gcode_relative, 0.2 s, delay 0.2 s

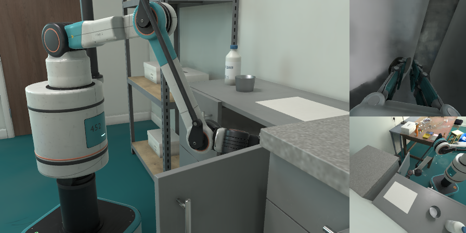R 883 78 26, 68 67 -29, 21 20 96, 20. Camera 891 -924 443, -39 87 -30, 91 40 -2

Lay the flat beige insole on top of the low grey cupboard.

G91 G1 X-15.6 Y-9.1 Z0.2 A-1.3 B0.9 C0.4 S20.3
